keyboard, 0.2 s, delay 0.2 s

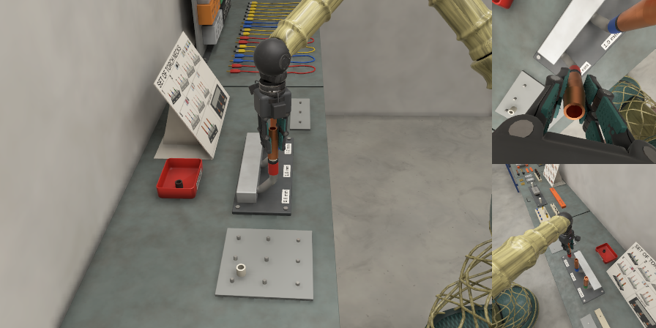R 38 685 1068, -1 100 0, 95 1 32, 25. Base. Camera 879, -3 58 82, 100 5 0

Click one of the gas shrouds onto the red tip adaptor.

> f3 w1 x25
